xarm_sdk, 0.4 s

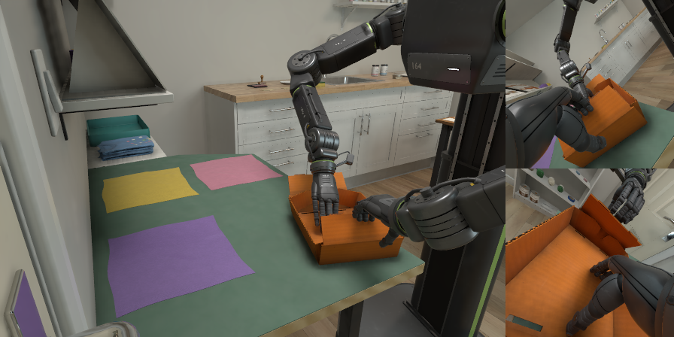R 404 39 14, 1 0 -100, 29 96 0, 81, tips 12 -11 103, 18 89 104, 3 90 105, -10 90 103, -23 86 87. L 393 209 87, -3 -41 -91, 7 91 -41, 47, tips 13 -9 104, 18 -68 105, 4 -69 105, -10 -70 102, -23 -71 92. Base. Camera 768 672 435, -24 -90 -37, -97 26 -1
right.set_servo_cartesian([403.8, 39.1, 14.3, 179.8, 0.4, 163.1])
right.set_gripper_position(850)
right.move_thumb(12.5, -10.7, 103.2)
right.move_index(17.5, 88.6, 104.4)
right.move_middle(3.3, 89.6, 105.1)
right.move_ring(-10.4, 90.2, 102.7)
right.move_little(-23.4, 86.5, 86.6)
left.set_servo_cartesian([392.9, 209.4, 86.8, -155.8, -0.1, 175.5])
left.set_gripper_position(492)
left.move_thumb(12.9, -9.4, 104.4)
left.move_index(17.7, -68.0, 105.3)
left.move_middle(3.9, -69.4, 105.4)
left.move_ring(-10.2, -69.6, 102.4)
left.move_little(-22.6, -71.1, 91.8)
base.move(0.0, 0.0, 0.0)

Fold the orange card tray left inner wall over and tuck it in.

right.set_servo_cartesian([403.2, 38.4, 7.7, 181.4, 0.1, 163.1])
right.set_gripper_position(847)
right.move_thumb(12.8, -10.5, 103.2)
right.move_index(17.5, 88.9, 104.7)
right.move_middle(3.6, 91.4, 105.9)
right.move_ring(-10.4, 90.4, 102.6)
right.move_little(-23.5, 87.9, 86.3)
left.set_servo_cartesian([392.8, 203.5, 78.7, -155.3, -0.3, 175.5])
left.set_gripper_position(505)
left.move_thumb(13.0, -9.3, 104.4)
left.move_index(17.7, -69.7, 105.3)
left.move_middle(3.9, -69.6, 105.4)
left.move_ring(-10.3, -70.2, 102.4)
left.move_little(-22.6, -71.1, 91.7)
base.move(-0.1, 0.1, 0.0)
